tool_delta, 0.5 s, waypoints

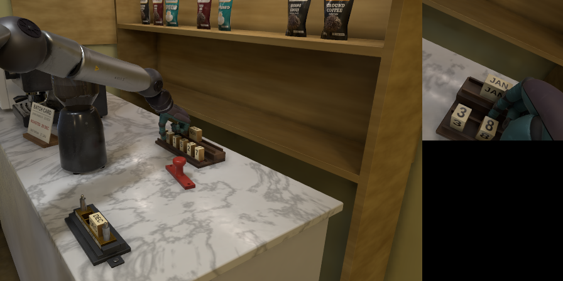R -120 369 1056, -19 95 24, 79 0 61, 18, tips 15 24 124, 16 70 126, 7 43 74, -10 40 66, -22 39 59. Base. Camera 414, 1 34 94, 100 -2 0

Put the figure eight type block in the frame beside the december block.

R500502501499500500489t499508500i500491500m499501501r500500500l500499499 B500500500
